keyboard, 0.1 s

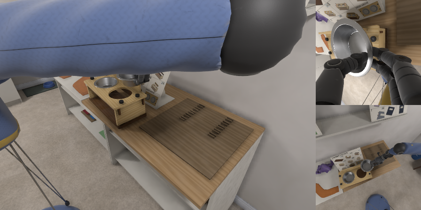R -100 388 816, -26 85 45, 45 52 -72, 0, tips 0 -10 175, 15 8 177, -15 9 177. Base. Camera 685, 0 56 83, 100 0 0

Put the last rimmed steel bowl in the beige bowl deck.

> a17 f2 w12 k1 q2 l1
